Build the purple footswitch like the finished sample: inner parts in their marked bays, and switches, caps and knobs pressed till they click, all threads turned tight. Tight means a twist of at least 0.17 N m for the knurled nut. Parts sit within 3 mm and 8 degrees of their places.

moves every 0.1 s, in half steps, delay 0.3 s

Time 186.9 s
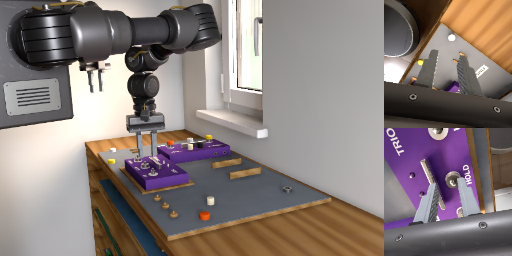C512 R464587550500600499407500463029e506493513 L407547639500600500569500572030e349462645

R621500453500422500500
R618500453499422498500
R618500453500422500500
R621500453502420499500
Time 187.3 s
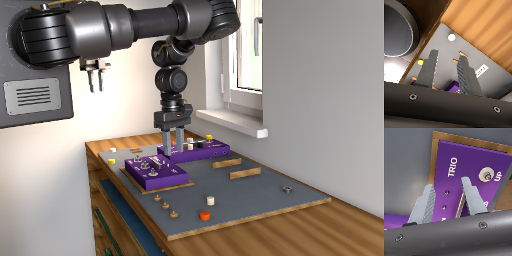C512 R490584540499600500442499419040e518487491 L408546639500600500569500572030e349461645

R621500453502420499500e511480443
R622500451500420500500
R619498454500422500500e508500458
R617498455502422499500e510520462
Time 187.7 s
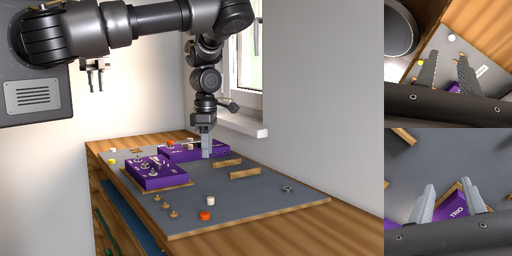C512 R512584532500600500486500401040e522485479 L407546639500600500569500572030e349461645

R620500452502420499500e509524467
R618504453502422499500e506528483
R609512456499426498500e504536500
R590522464499436498500e503540510
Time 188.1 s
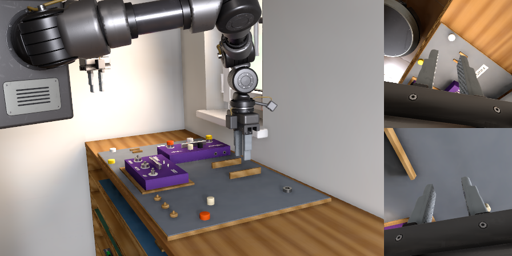C512 R537584522499600500541500409040e523485470 L407546639500600500569500572030e349461645

R557530479499452498500e502536515
R529530490499470498500e501526513
R509518499499484498500e501514509
hold
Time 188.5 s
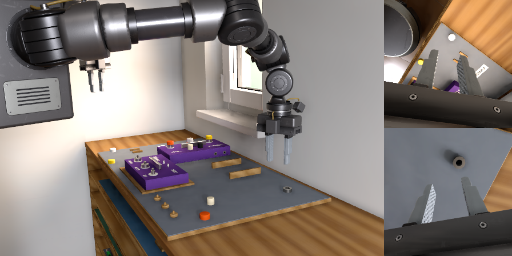C512 R559586513499600500580500440040e524492469 L408546639500600500569500572030e349461645

R498500501
hold
hold
R500514500
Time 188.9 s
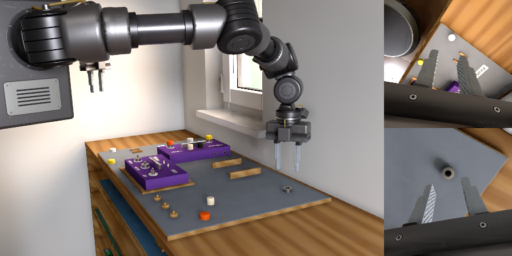C512 R563590512500600499588499452040e524495471 L408546639500600500569500572030e349462645

R499530498503502501500
R501546497
R502552496
R499552498
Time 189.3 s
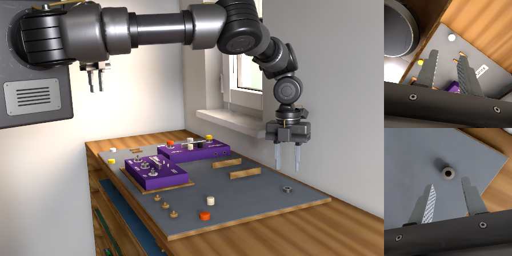C512 R563591512500600499588499452040e524496471 L408546639500600500569500572030e349462645

R500542500
R501528502
R500516500
hold
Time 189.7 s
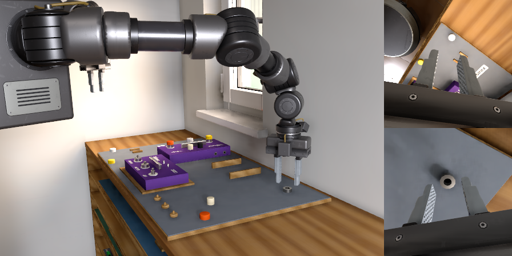C512 R563603512500600500587500451040e524504473 L408546639500600500569500572030e349462645

hold
hold
R500500500500500500460
hold
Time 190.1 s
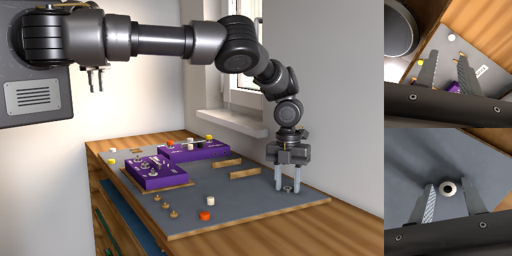C512 R563606512500600500587500451040e524506474 L408546639500600500569500572030e349462645

hold
hold
hold
hold
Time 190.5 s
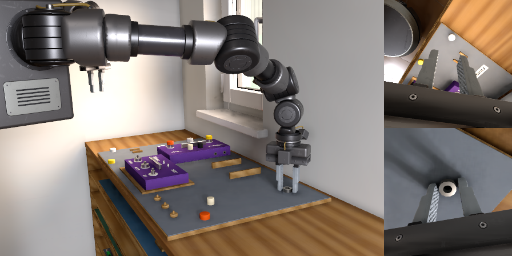C512 R563606512500600500587500451025e524506474 L408546639500600500569500572030e349462645

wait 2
R500484500
R497466502500496500500
R484442505500476500500
R466426508500454500500
R435430515500438500500
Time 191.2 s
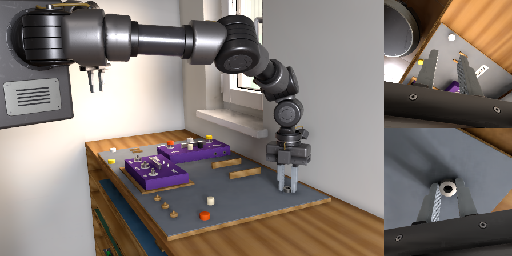C512 R563605512500600500587500451024e524505473 L408546639500600500569500572030e349462645

R405446520498428501500e502452464
R388472525498426501500
R381490529499424503500
R379500530499426503500
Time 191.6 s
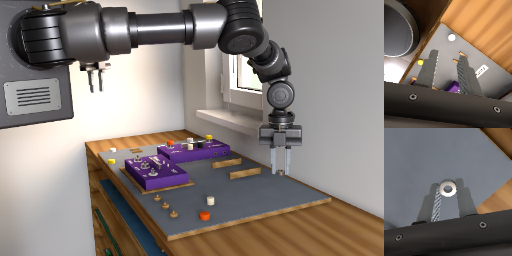C512 R556592514501600500597500478024e525494468 L408546639500600500569500572030e349462645

R379502530501426502500
R379500530501424502500
R378500529501424502500
R378500529498426501500
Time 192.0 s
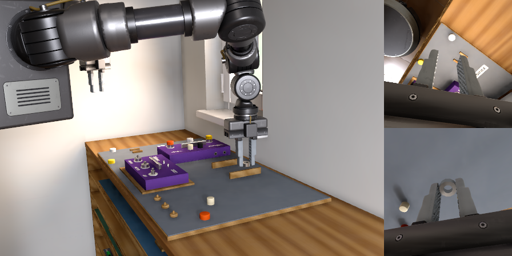C512 R532588519500600500595500530024e524489466 L408546639500600500569500572030e349462645

R376500530498426501500e484490572
R381500529500426500500e477488580
R383500528501428502500
R390502526499434503500
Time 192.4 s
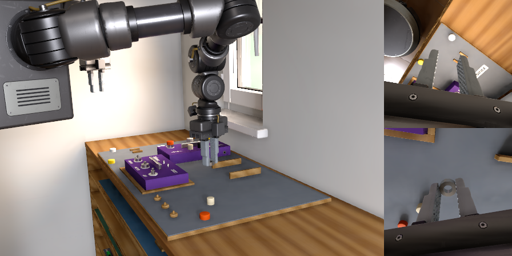C512 R507588525500600500566500575024e523487475 L408546639500600500569500572030e349462645

R405504523499442503500
R433508516500456500500
R462510510500474500500
R483508503501488502500
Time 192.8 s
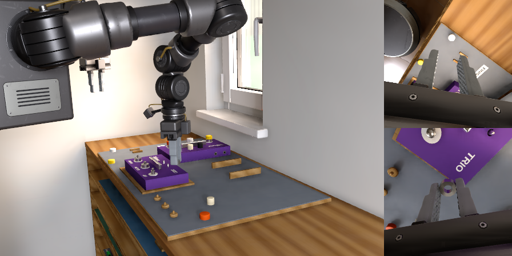C512 R483588530500600500521500598024e517486492 L407546639500600500569500572030e349462645

hold
hold
hold
hold
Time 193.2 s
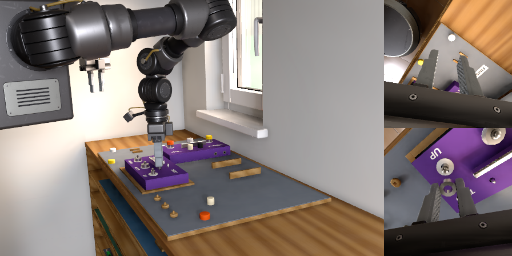C512 R473590533500600500498500600024e513488501 L407547639500600500569500572030e349462645

R488500503500500512500
R474502503500500523500
R475506501500500521500
R486510499500500512500
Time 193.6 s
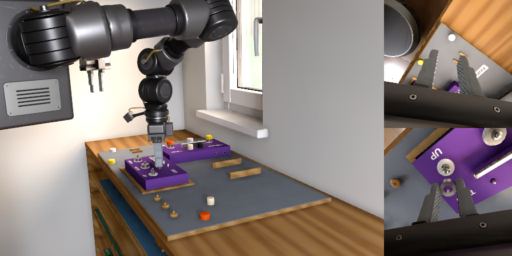C512 R473590533499600500498500600024e514488500 L408546639500600500569500572030e349462645

R493514500
R497516499
R500514500
R500510500
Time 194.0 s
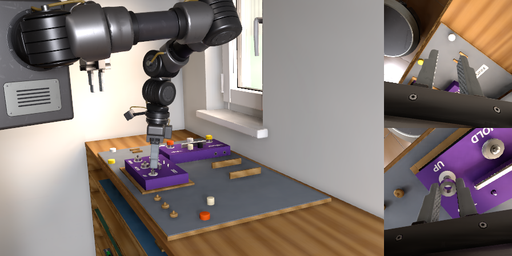C512 R469591533487599500498500600024e516491497 L408546639500600500569500572030e349462645

R497504499
R493502500501500497500
R495504499501500486500
R497506499499500475500
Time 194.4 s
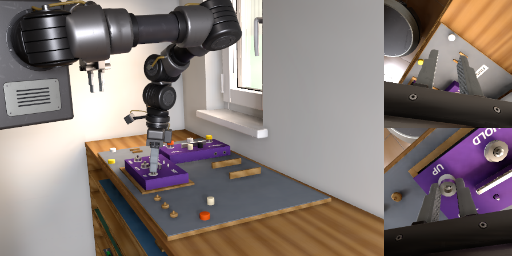C512 R469594533487599500498500600024e516494497 L408546639500600500569500572030e349462645

R498502501500500479500
hold
hold
hold
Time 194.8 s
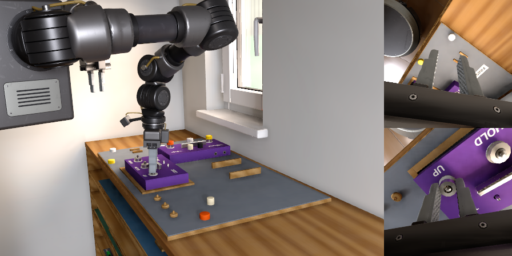C512 R468595533496600500498500600024e513493502 L408546639500600500569500572030e349462645

R500504500
R502508499
hold
R500502500
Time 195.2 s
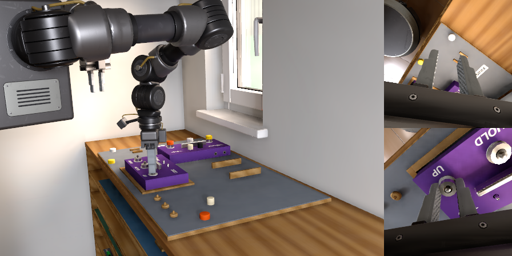C512 R468595533500600500498500600024e511493505 L408546639500600500569500572030e349462645

hold
hold
hold
R500502500500546500500
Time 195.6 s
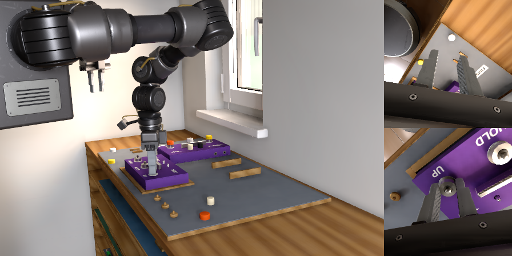C512 R468596533500600500498500600024e512494505 L407546639500600500569500572030e349462645

R500502500500590500500e500504500
R500502500500612500500
R500502500500614500500
R500502500500614500500
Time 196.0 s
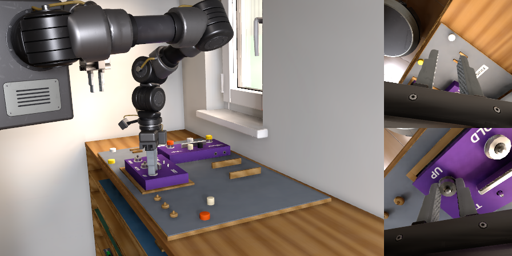C512 R468596533500600500519500598024e512494505 L407546639500600500569500572030e349462645

R500502500498616501500
R500502500498616501500e502508499 Le500502500
R500502500500616500500
R500502500500614500500
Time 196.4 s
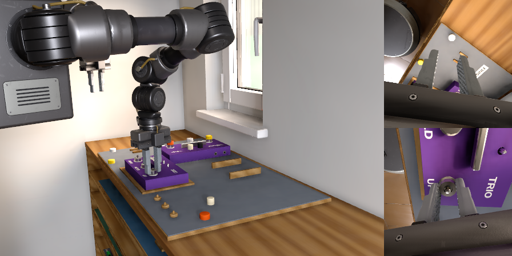C512 R468596533500600500589500546024e512496504 L408546639500600500569500572030e349462645

R500502500498614501500
R500502500498614501500
R500502500500614500500e502506499
R500502500500616500500
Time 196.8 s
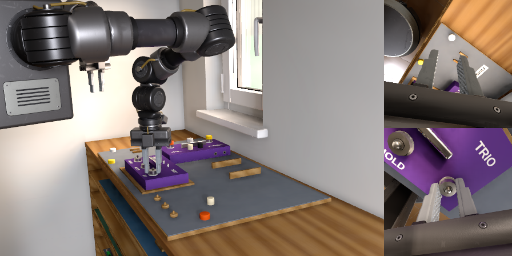C512 R469596533500600500597500477024e513497503 L407546639500600500569500572030e349462645

R500502500498614501500
R500502500498614501500
R500502500500616500500
R498502501500616500500e498508501
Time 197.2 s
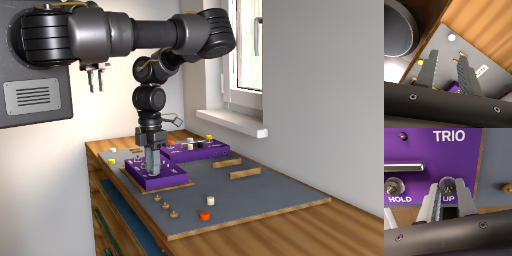C512 R469596533500600500550500413024e513499502 L407546639500600500569500572030e349462645

R498502501500614500500
R498502501498616501500
R498502501498616501500e499496503
R498502501500614500500e496482509
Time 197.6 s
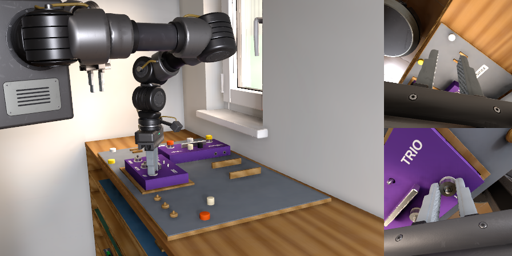C512 R469596533500600500471500404024e514501501 L408546639500600500569500572030e349462645

R498502501500614500500
R500502500498614501500
R500502500498608501500e502510496
R500502500500570500500
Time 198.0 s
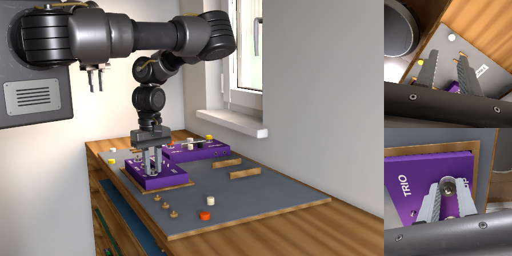C512 R469596533500600501411500455024e513500502 L408546639500600500569500572030e349462645

R500502500500530500500
hold
hold
R500500500
